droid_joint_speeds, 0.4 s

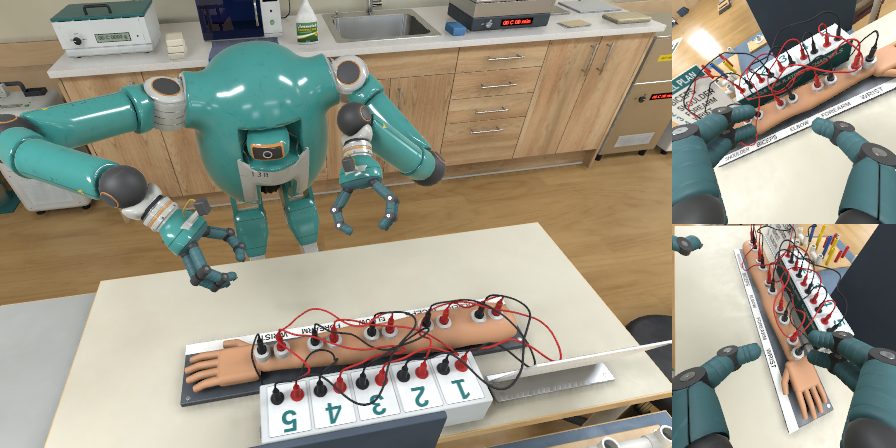R joints 94 85 -68 112 105 -37 68, 561 -148 234, 44 63 -64, 88 -43 17, 47, tips 0 -32 133, 12 32 135, -12 32 135. L joints 67 39 -23 132 29 -106 110, 535 112 234, 77 -16 -62, -46 -81 -37, 58, tips 0 38 137, 12 -37 138, -12 -37 138. Torso joints 425. Base. Camera 1084 -121 780, -71 22 -67, 31 95 -1

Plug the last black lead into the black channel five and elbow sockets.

[0.33, 0.17, -0.04, 0.67, -0.37, -0.56, 0.63, 0.54, 0.000, 0.000, 0.000, 0.000, 0.000, 0.000, 0.000, 0.000, 0.000, 0.22, 0.29, -0.09, 0.13, 0.64, -0.18, 0.06, 0.53, 0.000, 0.000, 0.000, 0.000, 0.000, 0.000, 0.000, 0.000, 0.000, 0.001, 0.000, 0.000, 0.000]
